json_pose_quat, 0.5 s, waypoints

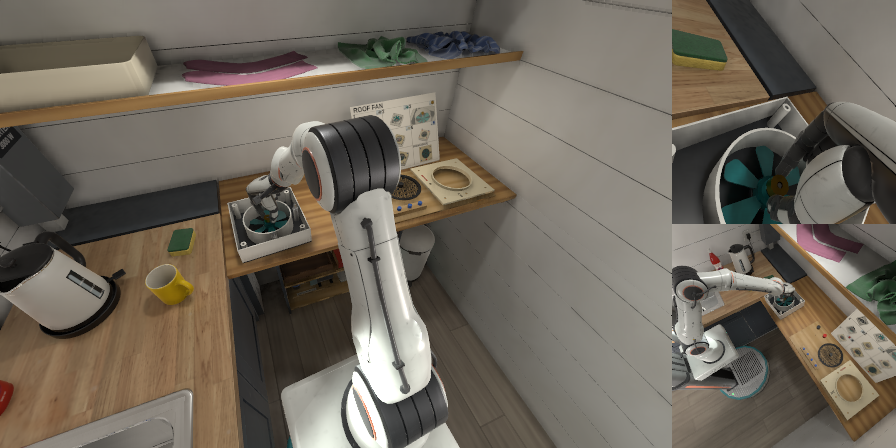R 716 86 63, 0 0 -100, 89 47 0, 11, tips 17 44 177, 23 89 178, 9 64 89, -15 61 79, -31 59 72. Camera 16 125 725, 63 -27 -73, -40 -92 0
{"arm": {"position": [0.716, 0.086, 0.063], "rotation": [0.002, -0.517, -0.856, -0.002], "gripper": 0.011, "thumb": [0.017, 0.044, 0.177], "index": [0.023, 0.089, 0.178], "middle": [0.009, 0.064, 0.089], "ring": [-0.015, 0.061, 0.079], "little": [-0.031, 0.059, 0.072]}}

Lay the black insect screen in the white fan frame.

{"arm": {"position": [0.716, 0.062, 0.106], "rotation": [-0.004, -0.522, -0.853, 0.002], "gripper": 0.021, "thumb": [0.021, 0.038, 0.177], "index": [0.021, 0.095, 0.178], "middle": [0.009, 0.063, 0.097], "ring": [-0.015, 0.058, 0.088], "little": [-0.030, 0.057, 0.077]}}
